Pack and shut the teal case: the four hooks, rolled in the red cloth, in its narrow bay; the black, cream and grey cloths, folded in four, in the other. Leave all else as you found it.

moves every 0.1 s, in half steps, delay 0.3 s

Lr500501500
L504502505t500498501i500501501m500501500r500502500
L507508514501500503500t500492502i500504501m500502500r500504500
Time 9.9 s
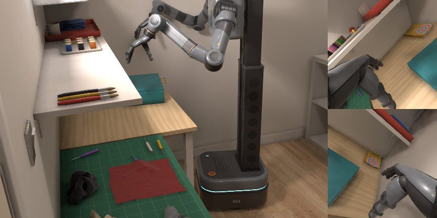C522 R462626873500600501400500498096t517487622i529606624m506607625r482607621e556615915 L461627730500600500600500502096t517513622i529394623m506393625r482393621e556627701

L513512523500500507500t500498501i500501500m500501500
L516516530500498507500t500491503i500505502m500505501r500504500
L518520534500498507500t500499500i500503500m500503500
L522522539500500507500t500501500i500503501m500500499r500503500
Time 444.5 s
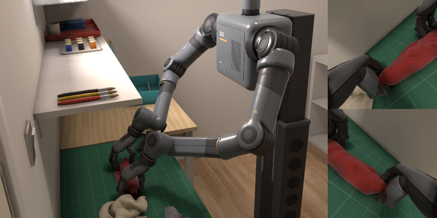C522 R447699581498600499405498468029t517528622i526572624m506574624r485571621e506624669 L460701535499600500598501521036t517478624i526427625m506426625r485426621e562633497

Rt499495503i500500501r500495500 Lt500494498r500502500
Rt499493503i500501501m500499501r500495500 Lt500501500i500501500r500502500
Rt499494503i500502501r500498500 Lt500497500i500503500m500504500
Rt499491502i500504501m500501501r500501500 Lt501490498i500506499m500506499
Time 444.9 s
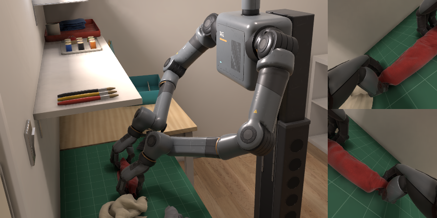C522 R447700581499600499405499468003t519544618i525561622m506566623r486567621e506624669 L460701535499600500598501521021t518468622i525434624m506427624r486433621e562633497

Rt499489502i500505501m500503501r500505500 Li499506498m500506499r500501500
Rt499490502i500505501r500505500 Lt500494498i500505499m500506499r500502500
Rt500494501i500504501 Lt500502501i500501500m500503500r500503500
Rt500500501m500499500r500499500 Lt499506502i500499501r500503500
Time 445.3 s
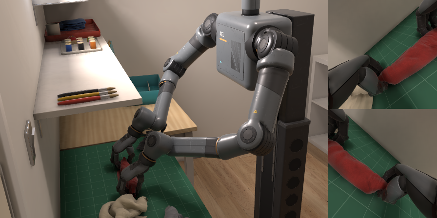C522 R447699581499600499405498468012t517536622i525563624m506565624r486563621e506624669 L460701535499600500598501521015t518464621i525437623m506429624r486435621e562633497

Rt500503500i500501500m500499500r500495500 Lt500504502i500499501
Rt501508498i500498499m500498499r500494500 Lr500502500
Rt501512497i500494499m500497499 Lt500502501m500502501
Ri500495499 Lt500503501i500498501r500502500
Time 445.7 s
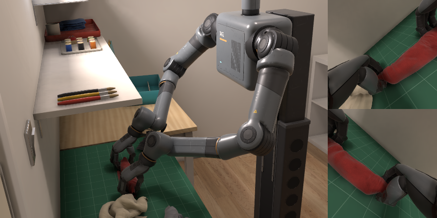C522 R447699581499600499405498468024t517527623i525566624m506567625r486567621e506624669 L460702535500600500598500521008t518461621i525440623m506433623r486437621e562633497

Rt501512496i499493498m500496499 Lt500498499i500501500m500503500
Rt502515494i499491497m500495498r500499500 Lt501491497i500505499m500504499
Rt502514494i499491497m500495498r500498500 Lt502483494i499509497m500507498
Rm500496499 L504504501t502484494i499509497m500507498r500501500
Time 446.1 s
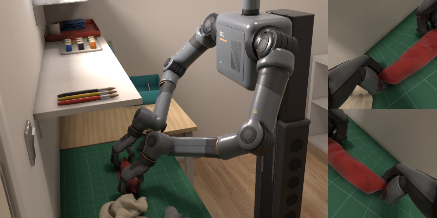C522 R447699581499600499405498468009t518537621i525562623m506564624r486562621e506624669 L460701535500600500598500521011t518464622i525440623m506434624r486439621e562633497

Rt501511496i499491498 Lt501487495i499509497m500505499
Rm500498500r500498500 Lt502487494i499511496m500504499r500502500
Rt502512496i499490497m500497500 L502504501r500502500
Rt503512495i499489496m500496499r500497500 Lt502487494i499512496r500502500
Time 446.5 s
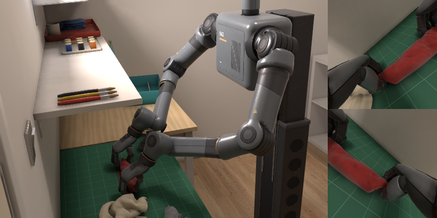C522 R447699581499600499405498468000t518544619i525559623m506559622r486560621e506624669 L460702535500600500598500521000t518457620i525442623m506440622r486441621e562633497

Rt503513495i499488496m500496499 Lm500503500
Rm500496499r500498500 Li499513496r500501500
Lt502486494r500501500
Rt503514494i499487496m500496499r500499500 Lt502485494i499513495m500503499r500502500
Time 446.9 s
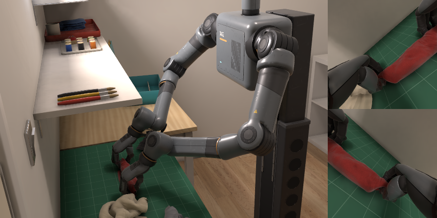C522 R447699581499600499405498468000t517545620i525560624m506558623r486558621e506624669 L460702535500600500598500521000t517456620i525441623m506442622r487443621e562633497

Ri499486495r500499500 Li499513495
Rm500495498r500499500 Li499514495m500504499
Rt503515493r500498500 Lt502484493r500501500
Ri499486495
Li499515495r500501500
R500502500 Lm500504498
Lr500501500
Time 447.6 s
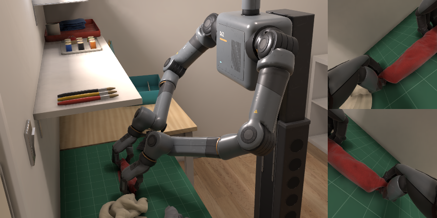C522 R447699581498600499405498468000t517545620i525559624m506557623r487554621e506624669 L460701535500600500598500521000t517456621i525442624m506443623r487446621e562633497

Rt503516493m500495498 Lt503483492i499515494
Lm500504498
hold
Ri499485495
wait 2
Ri499485494m500494498r500499500
R499498502 L502502501
R499496502 L503498499
R499490502t503517492 L501494498
R499486502 L501490498
R500484500 L500484500
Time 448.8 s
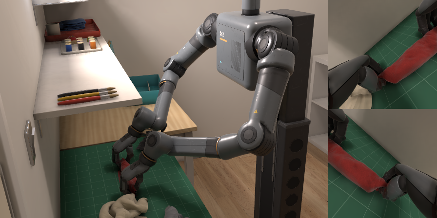C522 R448699581499600499405498468000t517545621i525559625m506556624r487553621e506624669 L460701535500600500598500521000t517456621i524442625m506443623r487447621e562633497

R502484501 L503484499
R502482501 L503482499e499492490
R503482502 L503482499e499492490
R504482501 L503480502e501494491
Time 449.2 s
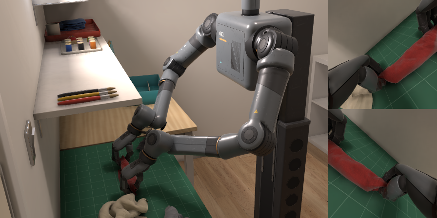C522 R447697582498600500405498468000t517545621i525559625m506556624r487553621e506623670 L461699535500600500598500521000t517456621i524442625m506443623r487447621e562633497

R504482501 L504480501
R504482501 L504482501
R504484501 L504484501
R504486501 L504486501
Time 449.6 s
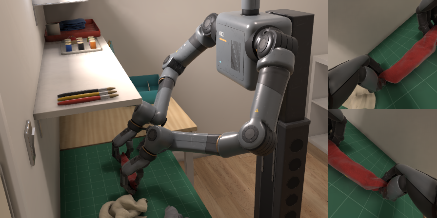C522 R448693582498600499405498469000t517545621i525559625m506556624r487553621e506622672 L461695535500600500598500521000t517456621i524442625m506443623r487447621e563632495

R503490502 L503488499
R502494501
hold
R500500500
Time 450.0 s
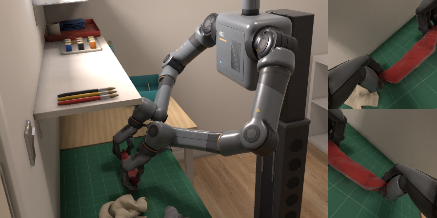C522 R449689582498600499405498468000t517545621i525559625m506556624r487553621e506621673 L462692535500600500598500521000t517456621i524442625m506443623r487447621e563631493

hold
hold
hold
hold
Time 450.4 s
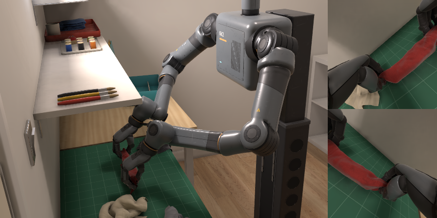C522 R449688582498600499405498468000t517545621i525559625m506556624r487553621e506621674 L462691535500600500598500521000t517456621i524442625m506443623r487447621e563631493

hold
R502498501 L502498501
R506494502 L506494502
R511490502 L513490502
R517486504e499492512 L518486502
R521482504e500490514 L521482504
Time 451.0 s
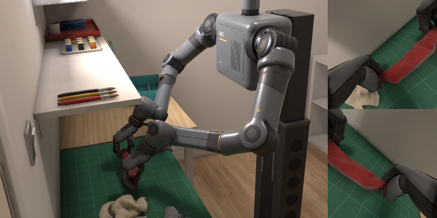C522 R449688582498600499405498468000t517545621i525559625m506556624r487553621e506621674 L462691535500600500598500521000t517456621i524442625m506443623r487447621e563631493

R522478507 L523478506
R523476506 L522476507
R521474504 L522476507
R518474505 L520476506
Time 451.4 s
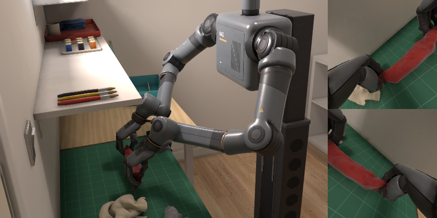C522 R453685583498600499405498468000t517545621i525559625m506556624r487553621e506619676 L466687536500600500598500521000t517456621i524442625m506443623r487447621e566631491

R517474504 L517474504
R515472503 L515470503
R515468503 L515466503e503490488
R514464504 L513464502e501488488
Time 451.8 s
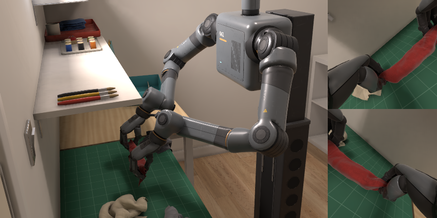C522 R458679584498600499405498468000t517545621i525559625m506556624r487553621e507618679 L471682537500600500598500521000t517456621i524442625m506443623r487447621e569630490

R512462503 L512462503e501490491
R512462503 L512462503e500494493
R511464502 L512464503e500494493
R509468501 L511468502
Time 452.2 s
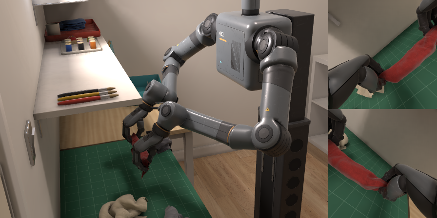C522 R461672585498600499405498468000t517545621i525559625m506556624r487553621e507615682 L474674538500600500598500521000t517456621i524442625m506443623r487447621e570628487

R506472502 L506472502
R504478501 L504480501
R502488501 L502488501
hold
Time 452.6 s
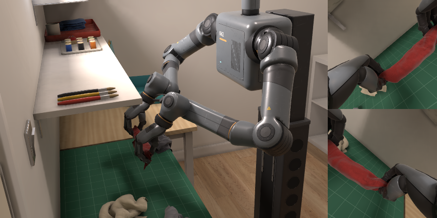C522 R463664586498600499405498468000t517545621i525559625m506556624r487553621e507613684 L476667539500600500598500521000t517456621i524442625m506443623r487447621e571627486

L500500500
hold
hold
hold
